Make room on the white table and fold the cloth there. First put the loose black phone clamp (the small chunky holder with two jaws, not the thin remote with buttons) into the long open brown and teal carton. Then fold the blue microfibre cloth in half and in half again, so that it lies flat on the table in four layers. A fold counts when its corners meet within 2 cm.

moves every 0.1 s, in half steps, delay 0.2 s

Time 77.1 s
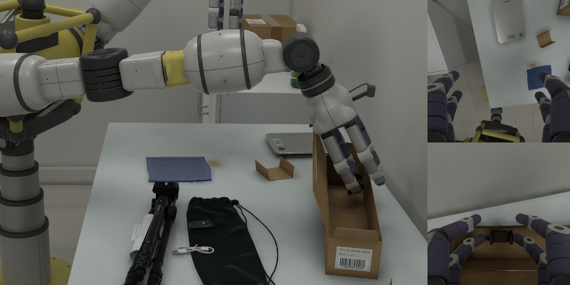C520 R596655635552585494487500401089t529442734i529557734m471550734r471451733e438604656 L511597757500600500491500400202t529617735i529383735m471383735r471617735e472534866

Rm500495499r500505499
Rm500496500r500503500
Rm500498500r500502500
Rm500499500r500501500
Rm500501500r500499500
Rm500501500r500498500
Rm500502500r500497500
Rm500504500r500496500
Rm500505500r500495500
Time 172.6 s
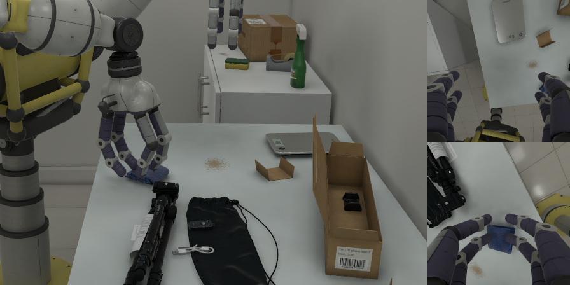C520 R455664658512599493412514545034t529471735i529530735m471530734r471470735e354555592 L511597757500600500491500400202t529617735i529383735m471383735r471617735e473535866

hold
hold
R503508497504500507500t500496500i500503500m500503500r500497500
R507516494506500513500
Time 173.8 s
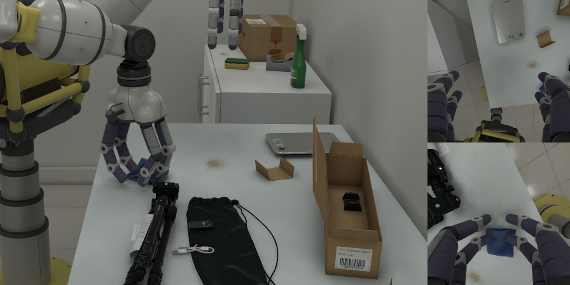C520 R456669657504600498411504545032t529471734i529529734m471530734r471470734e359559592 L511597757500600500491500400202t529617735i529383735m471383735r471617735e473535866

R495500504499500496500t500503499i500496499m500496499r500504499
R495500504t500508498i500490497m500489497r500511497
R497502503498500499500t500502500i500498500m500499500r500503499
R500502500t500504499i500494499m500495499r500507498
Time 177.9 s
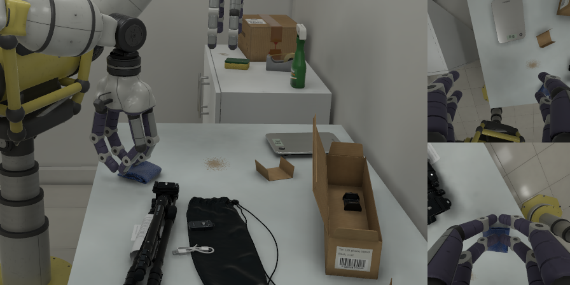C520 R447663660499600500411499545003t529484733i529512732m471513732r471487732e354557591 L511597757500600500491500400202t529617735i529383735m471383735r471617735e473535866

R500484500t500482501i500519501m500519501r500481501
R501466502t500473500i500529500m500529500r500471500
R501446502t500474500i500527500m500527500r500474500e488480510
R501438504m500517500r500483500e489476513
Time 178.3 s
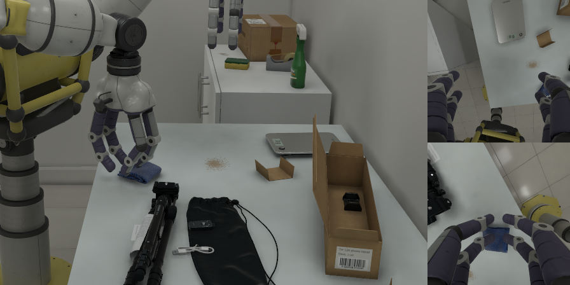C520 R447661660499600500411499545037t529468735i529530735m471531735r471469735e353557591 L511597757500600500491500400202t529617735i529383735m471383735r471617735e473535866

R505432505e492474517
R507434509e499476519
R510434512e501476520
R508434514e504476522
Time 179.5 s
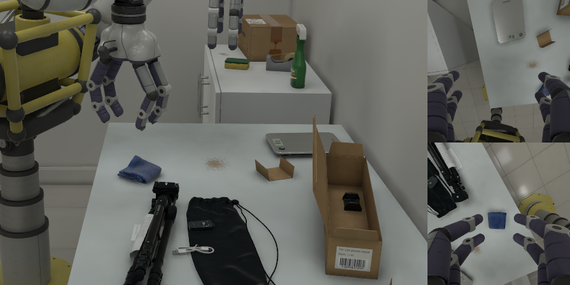C520 R450632664499600500411499545080t529447735i529553735m471553735r471447734e352547598 L511597757500600500491500400202t529617735i529383735m471383735r471617735e473535866

R503508503t500507500i500494500m500494500r500506500
R504516507t500513500i500488500m500488500r500512500
R505524511t500513500i500488500m500488500r500512500
R505526511t500513500i500488500m500488500r500512500
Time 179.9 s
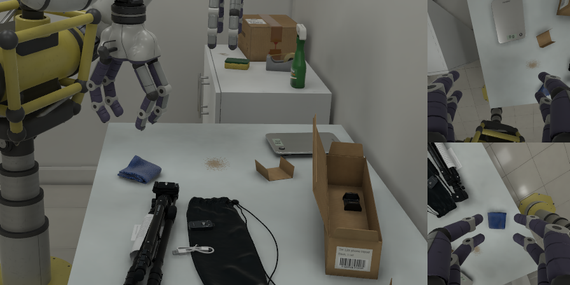C520 R450633664499600500411499545073t529451735i529550735m471550735r471450735e353547599 L511597757500600500491500400202t529617735i529383735m471383735r471617735e473535866

R506528513t500513500i500488500m500488500r500512500
R508528512t500513500i500488500m500488500r500512500
R508530512t500506500i500488500m500488500r500512500
R506530513499500498500t500505500i500495500m500495500r500505500
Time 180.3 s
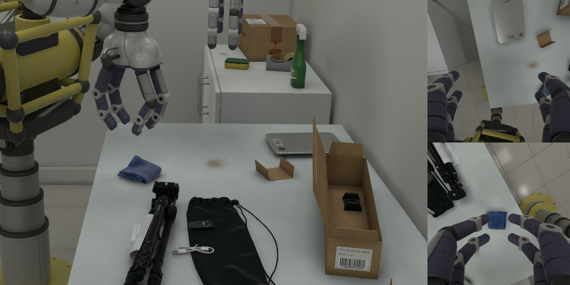C520 R451638667499600500411499545039t529469735i529534735m471534735r471466735e356548599 L511597757500600500491500400202t529617735i529383735m471383735r471617735e473535866

R506528515i500495500m500495500r500505500e509500504
R506526515t500505498i500496498m500496498r500504498e509498504
R508528512t500501500i500498500m500498500r500502500e511502503
R507530510t500499500e510506499
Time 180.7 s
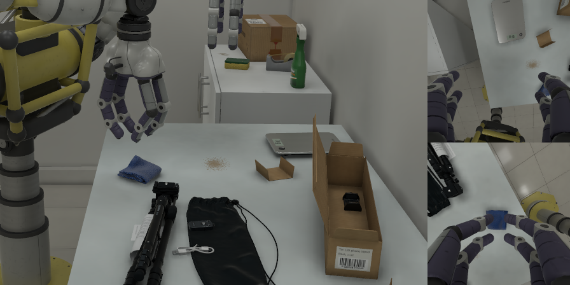C520 R452644669499600500411500545025t529476735i529526735m471526735r471474735e359548600 L511597757500600500491500400202t529617735i529383735m471383735r471617735e473535866

R504532507e510508497
R502532506
R501532504
R501532502
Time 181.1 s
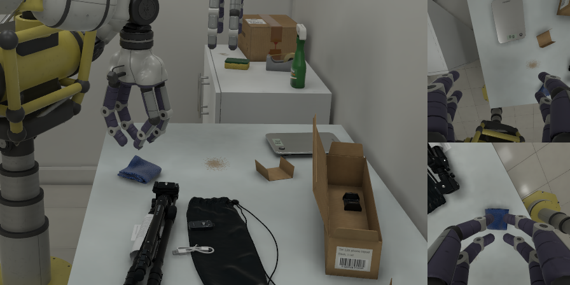C520 R454651671499600500411500545023t529476735i529524735m471524735r471476735e362549601 L511597757500600500491500400202t529617735i529383735m471383735r471617735e473535866

R500528500
R500522500
R500514500
R500508500
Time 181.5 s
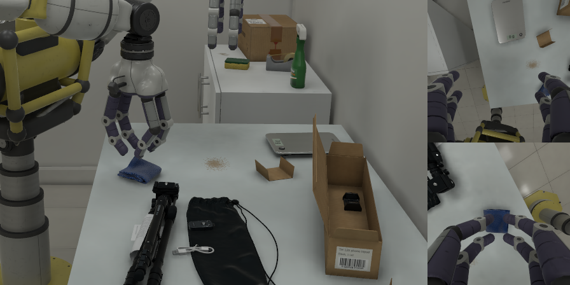C520 R454657672499600500411500545023t529476735i529524735m471524735r471476735e364551600 L511597757500600500491500400202t529617735i529383735m471383735r471617735e473535866

hold
hold
hold
R502512499
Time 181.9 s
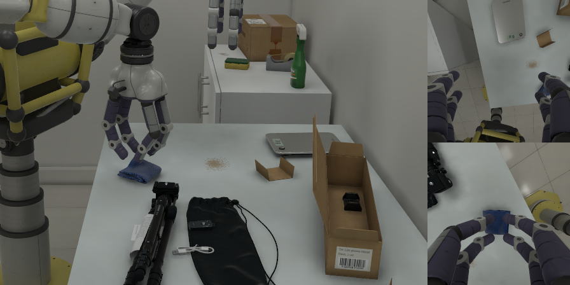C520 R454658672500600500411500545023t529476735i529524735m471524735r471476735e364552599 L511597757500600500491500400202t529617735i529383735m471383735r471617735e473535866

R504526499
R504534499
R504530501
R504524505e507500502
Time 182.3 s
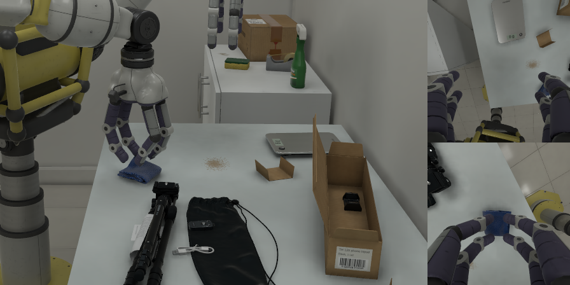C520 R454662672499600500411500545023t529476735i529524735m471524735r471476735e365552599 L511597757500600500491500400202t529617735i529383735m471383735r471617735e473535866

R502522508
R502518508
R501514504
R501510502
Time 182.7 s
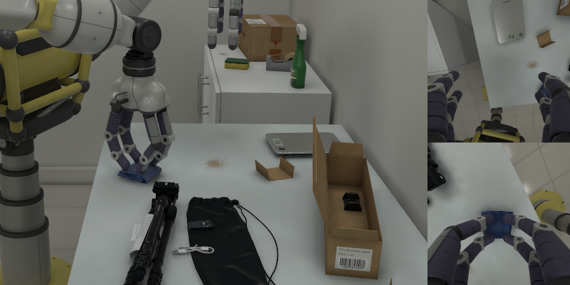C520 R455667673499600500411500545023t529476735i529524735m471524735r471476735e368554600 L511597757500600500491500400202t529617735i529383735m471383735r471617735e473535866

R500508500
hold
hold
hold
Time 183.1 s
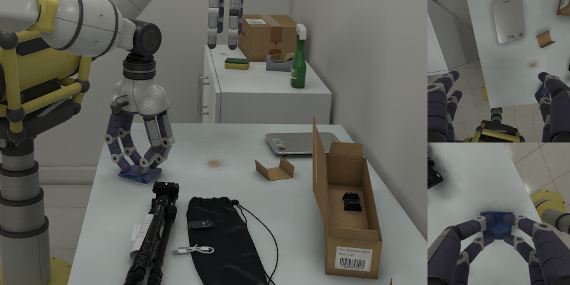C520 R455668673500600500411500545022t529476734i529524735m471524735r471476734e368554600 L511597757500600500491500400202t529617735i529383735m471383735r471617735e473535866

R500506500
hold
R500506500
hold
Rt501500500
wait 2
R500498500t500500501
R500488500
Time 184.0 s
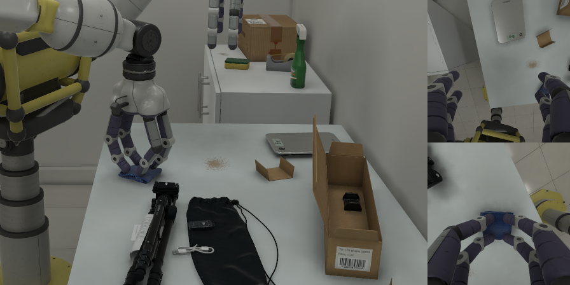C520 R455669673500600500411500545022t530476734i529524734m471524735r471476734e368554600 L511597757500600500491500400202t529617735i529383735m471383735r471617735e473535866

R500470500
R500454500t500494500i500506500m500506500r500494500
R499436496t500482499i500518500m500518500r500483500
R498428492t500473499i500528500m500528500r500472500e472476506
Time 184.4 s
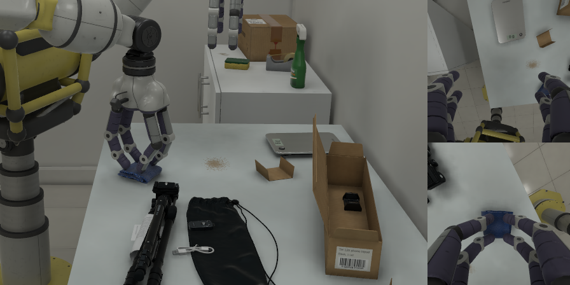C520 R455665673500600500411500545022t530476735i529524735m471524735r471476735e368554600 L511597757500600500491500400202t529617735i529383735m471383735r471617735e473535866

R494420485500500500500t500479500e468476503
R490420480e467480501
R489422474e466484497
R486428473e466488497
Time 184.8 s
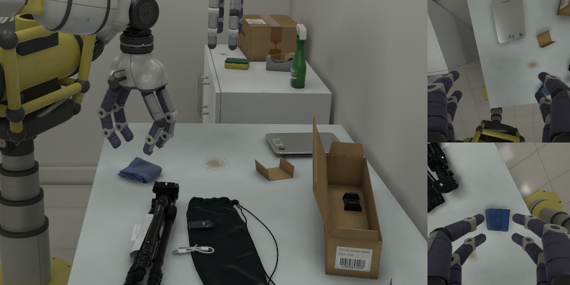C520 R454647671501600500411501545078t530448735i529552735m471552735r471448735e360549600 L511597757500600500491500400202t529617735i529383735m471383735r471617735e473535866

R487440475e472490497
R490454478e479492498
R493472483
R495486491
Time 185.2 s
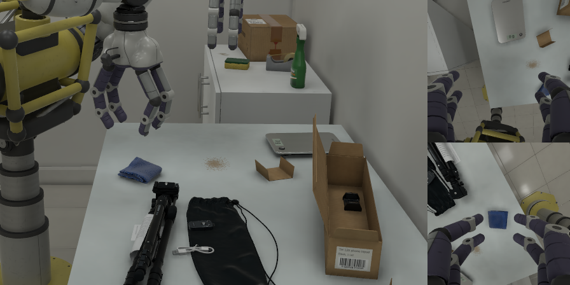C520 R451634665501600501411501545079t530448735i529553735m471553735r471447735e353547598 L511597757500600500491500400202t529617735i529383735m471383735r471617735e473535866

R499494496
hold
hold
hold
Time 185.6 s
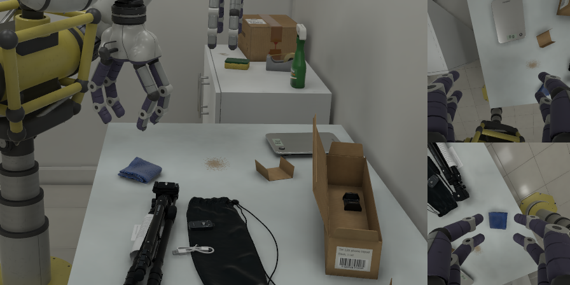C520 R451632664500600500411500545079t530448735i529553735m471553735r471447735e352546598 L511597757500600500491500400202t529617735i529383735m471383735r471617735e473535866

hold
hold
hold
hold
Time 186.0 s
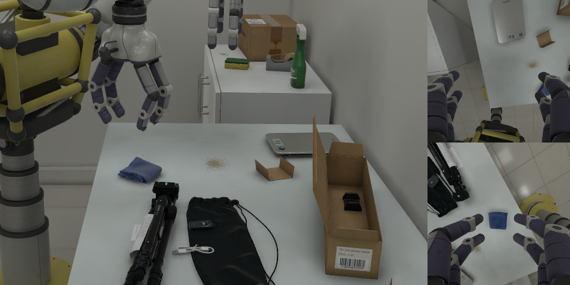C520 R451632664500600500411500545079t530448735i529553735m471553735r471447735e353546599 L511597757500600500491500400202t529617735i529383735m471383735r471617735e473535866

hold
hold
hold
hold
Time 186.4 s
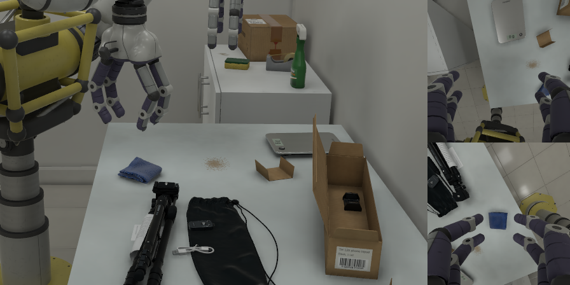C520 R451632664500600500411500545079t530448735i529553735m471553735r471447735e353546599 L511597757500600500491500400202t529617735i529383735m471383735r471617735e473535866

done
